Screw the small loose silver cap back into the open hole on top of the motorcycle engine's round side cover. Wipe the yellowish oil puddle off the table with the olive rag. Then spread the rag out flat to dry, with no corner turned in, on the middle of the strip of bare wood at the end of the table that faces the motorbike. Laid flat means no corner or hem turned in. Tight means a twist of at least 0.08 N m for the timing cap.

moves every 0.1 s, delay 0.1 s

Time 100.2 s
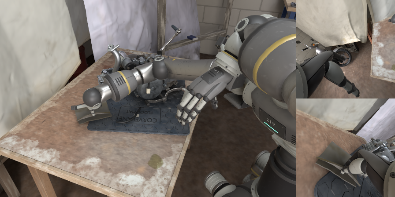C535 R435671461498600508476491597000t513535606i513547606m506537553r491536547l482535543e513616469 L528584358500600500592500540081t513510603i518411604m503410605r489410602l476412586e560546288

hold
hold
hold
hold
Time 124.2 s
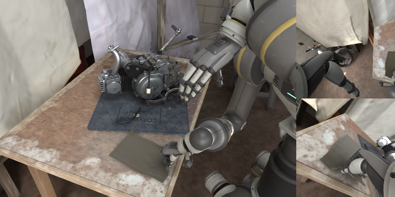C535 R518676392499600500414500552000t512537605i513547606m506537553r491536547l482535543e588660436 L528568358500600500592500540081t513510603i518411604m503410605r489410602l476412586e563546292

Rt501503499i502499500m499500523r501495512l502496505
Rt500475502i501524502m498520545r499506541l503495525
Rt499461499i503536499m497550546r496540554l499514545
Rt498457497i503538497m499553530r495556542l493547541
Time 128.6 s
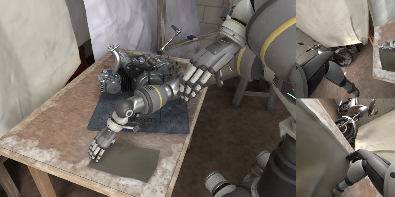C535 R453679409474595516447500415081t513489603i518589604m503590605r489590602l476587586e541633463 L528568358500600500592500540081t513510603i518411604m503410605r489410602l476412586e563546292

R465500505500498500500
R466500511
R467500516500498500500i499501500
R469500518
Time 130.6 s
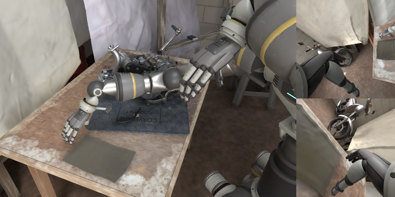C535 R431663421475596515449500414081t513490603i517588605m503590605r489590602l476587586e526621457 L528568358500600500592500540081t513510603i518411604m503410605r489410602l476412586e563546292

R537467495497507497500
R536468495497507496500
R536468495498507496500
R533471496498507497500
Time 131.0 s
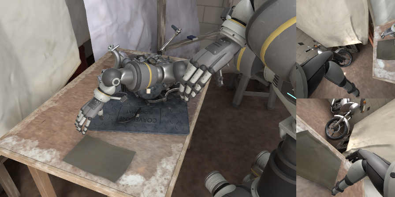C535 R447649419481597514440499420081t513490603i517587605m503590605r489590602l476587586e534620470 L528568358500600500592500540081t513510603i518411604m503410605r489410602l476412586e563546292

R528475497498506498500
R522480497498505498500
R517485498498504498500
R513488498
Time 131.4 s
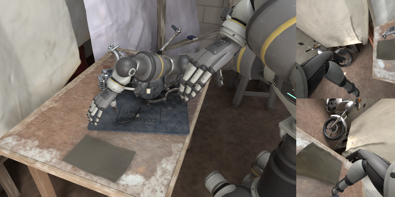C535 R461637417485598513432499427081t513490603i517587605m503590605r489590602l476587586e538616478 L528568358500600500592500540081t513510603i518411604m503410605r489410602l476412586e563546292

R510491499499502499500
R506495499
R502498500500500499500
R500500500
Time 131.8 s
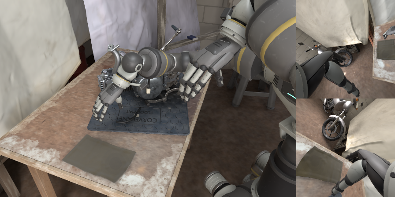C535 R464634416487598512430499429081t513490603i517587605m503590605r489590602l476587586e539615480 L528568358500600500592500540081t513510603i518411604m503410605r489410602l476412586e563546292

hold
hold
hold
hold
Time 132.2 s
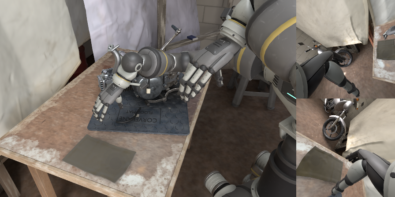C535 R464634416487598512430500428081t513490603i517587605m503590605r489590602l476587586e539615480 L528568358500600500592500540081t513510603i518411604m503410605r489410602l476412586e563546292

hold
hold
hold
hold
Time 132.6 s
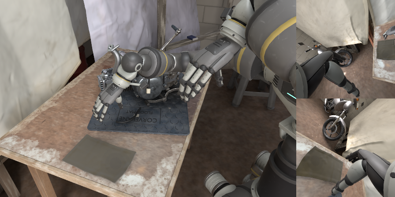C535 R464634416487598512430500428081t513490603i517587605m503590605r489590602l476587586e539615480 L528568358500600500592500540081t513510603i518411604m503410605r489410602l476412586e563546292

hold
hold
hold
hold
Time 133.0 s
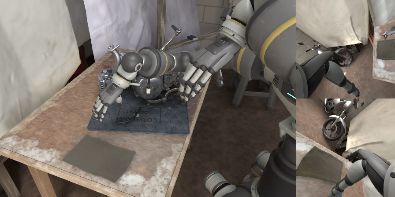C535 R464634416487598512430500428081t513490603i517587605m503590605r489590602l476587586e539615480 L528568358500600500592500540081t513510603i518411604m503410605r489410602l476412586e563546292

hold
hold
hold
hold
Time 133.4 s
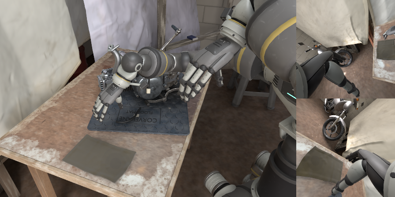C535 R464634416487598512430500428081t513490603i517587605m503590605r489590602l476587586e539615480 L528568358500600500592500540081t513510603i518411604m503410605r489410602l476412586e563546292

done
